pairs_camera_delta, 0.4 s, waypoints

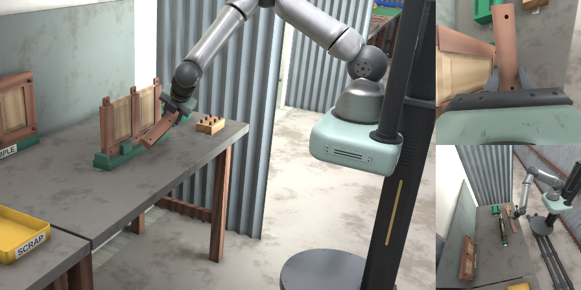R -154 -94 1645, -29 52 80, 84 54 -6, 40. Base. Camera 690, 6 -92 -39

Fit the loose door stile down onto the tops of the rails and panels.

position x=-38 y=-87 z=-51 rotation rx=+13.4 ry=-11.4 rz=+34.2 grip=-10 | base forward=+0 left=+0 turn_left=+0.0
